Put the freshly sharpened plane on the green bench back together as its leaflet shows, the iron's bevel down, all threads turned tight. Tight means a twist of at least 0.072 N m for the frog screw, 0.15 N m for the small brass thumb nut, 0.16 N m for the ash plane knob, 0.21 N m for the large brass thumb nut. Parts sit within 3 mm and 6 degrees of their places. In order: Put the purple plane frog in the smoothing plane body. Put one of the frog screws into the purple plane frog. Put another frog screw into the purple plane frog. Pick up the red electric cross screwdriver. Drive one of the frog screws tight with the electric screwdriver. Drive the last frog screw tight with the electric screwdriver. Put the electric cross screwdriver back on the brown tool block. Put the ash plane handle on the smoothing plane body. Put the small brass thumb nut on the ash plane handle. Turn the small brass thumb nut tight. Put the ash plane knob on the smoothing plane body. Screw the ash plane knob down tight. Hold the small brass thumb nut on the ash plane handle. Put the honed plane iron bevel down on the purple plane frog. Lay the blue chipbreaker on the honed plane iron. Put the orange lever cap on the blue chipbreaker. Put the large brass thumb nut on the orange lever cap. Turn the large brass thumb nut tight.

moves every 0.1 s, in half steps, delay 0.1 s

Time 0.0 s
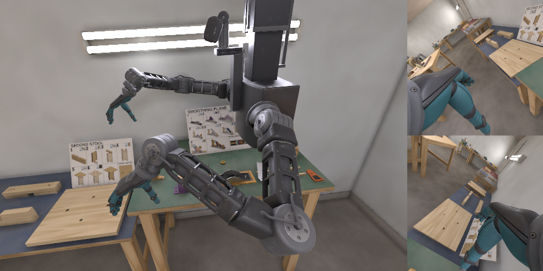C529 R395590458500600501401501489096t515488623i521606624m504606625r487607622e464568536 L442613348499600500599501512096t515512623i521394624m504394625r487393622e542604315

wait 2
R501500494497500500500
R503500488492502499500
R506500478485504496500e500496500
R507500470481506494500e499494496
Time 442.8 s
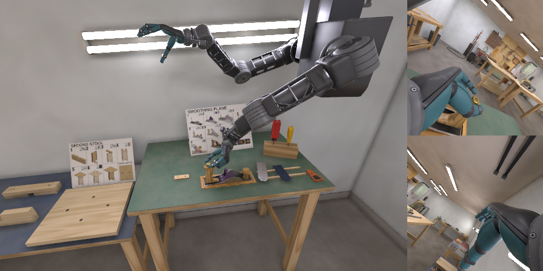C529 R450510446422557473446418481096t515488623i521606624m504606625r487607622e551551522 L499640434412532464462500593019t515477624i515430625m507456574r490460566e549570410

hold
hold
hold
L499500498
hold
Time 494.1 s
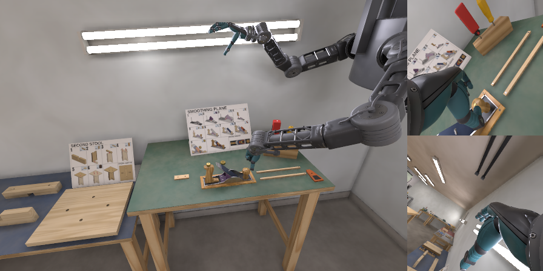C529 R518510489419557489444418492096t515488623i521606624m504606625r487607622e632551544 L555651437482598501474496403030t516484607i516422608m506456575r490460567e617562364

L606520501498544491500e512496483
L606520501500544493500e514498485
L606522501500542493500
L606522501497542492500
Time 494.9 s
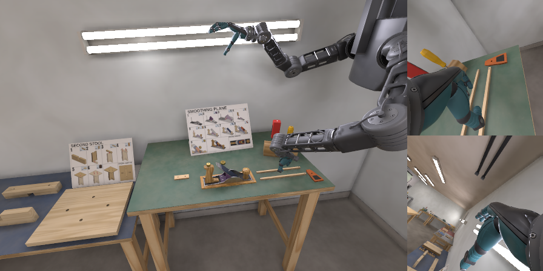C529 R518510489419557489444418492096t515488623i521606624m504606625r487607622e632551544 L598659437493600504423497436030t516484607i516422608m506456575r490460566e623563359

L607520502496542495500
L604518499496542495500
L606520501495544494500
L601518501494542495500
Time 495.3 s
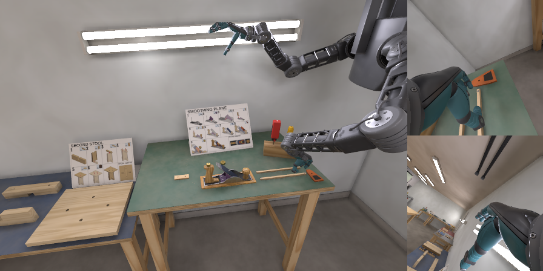C529 R518510489419557489444418492096t515488623i521606624m504606625r487607622e632551544 L619663437497600503408499462030t516484607i516422608m506456575r490460566e624565360

L592518503495538496500
L563512500498526497500
L530506500499512498500
hold
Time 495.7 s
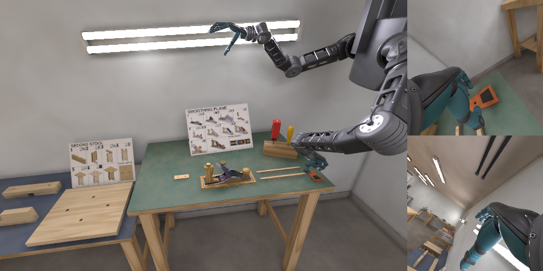C529 R518510490419557489444418492096t515488623i521606624m504606625r487607622e632551544 L635666437500600500401500484030t516484607i516422608m506456575r490460566e624569363

hold
hold
L500500500
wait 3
L499512498500502500500
L496524498
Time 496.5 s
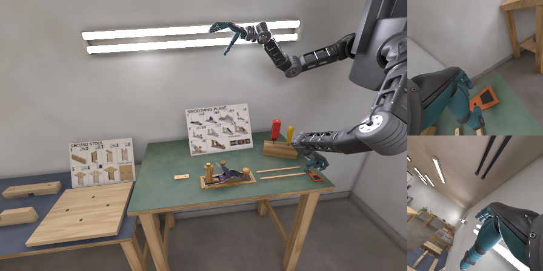C529 R518510489419557489444418492096t515488623i521606624m504606625r487607622e632551544 L636666437500600500401500484030t516484607i516422608m506456575r490460566e624570363

L497530500500502503500
L499528498500502503500
L499522498500502503500
L499514498
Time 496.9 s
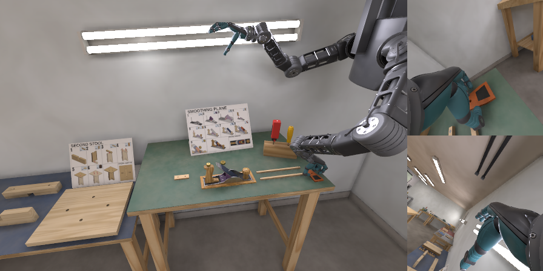C529 R518510489419557489444418492096t515488623i521606624m504606625r487607622e632551544 L635672437499600500401499485030t516484607i516422608m506456575r490460566e625572365

hold
L500502500
hold
hold
L500502500
L500504500t500501500
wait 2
Lt501495499i501505500
hold
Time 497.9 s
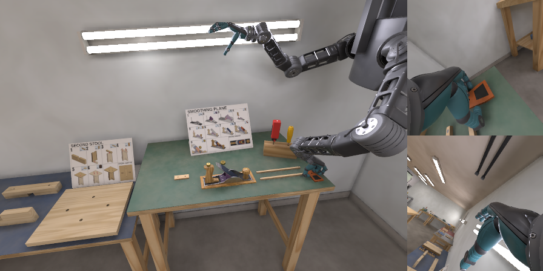C529 R518510489419557489444418492096t515488623i521606624m504606625r487607622e632551544 L635673437498600500401498486030t516484607i516422607m506456575r490460566e625573366

hold
L499504498t500499500i500505500
Lt500502500i500502500
Lt500493498i501507498m500500498r500500499
Lt501484496i502514495m500500497r500500497
